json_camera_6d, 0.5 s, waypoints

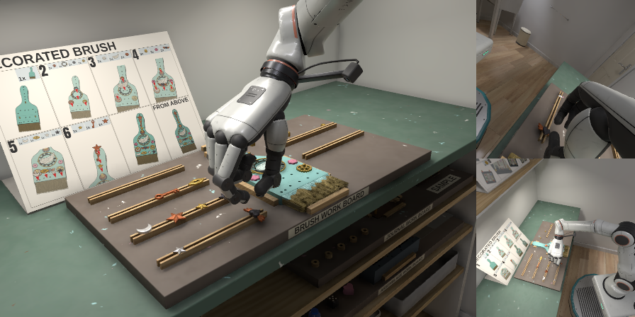R 20 66 702, -1 95 32, -73 21 -65, 6, tips 24 47 155, 25 86 157, 9 62 105, -14 57 94, -30 56 84. Base. Camera 1205, -4 -91 -41
{"arm": {"position": [0.020, 0.066, 0.702], "rotation": [0.680, 0.245, -0.691, -0.733, 0.213, -0.646], "gripper": 0.006, "thumb": [0.024, 0.047, 0.155], "index": [0.025, 0.086, 0.157], "middle": [0.009, 0.062, 0.105], "ring": [-0.014, 0.057, 0.094], "little": [-0.030, 0.056, 0.084]}, "base": [0.000, 0.000, 0.000]}

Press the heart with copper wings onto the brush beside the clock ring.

{"arm": {"position": [0.020, 0.069, 0.702], "rotation": [0.698, 0.226, -0.679, -0.716, 0.213, -0.665], "gripper": 0.006, "thumb": [0.024, 0.046, 0.155], "index": [0.025, 0.086, 0.157], "middle": [0.009, 0.061, 0.105], "ring": [-0.014, 0.057, 0.094], "little": [-0.030, 0.056, 0.084]}, "base": [0.000, 0.000, 0.000]}
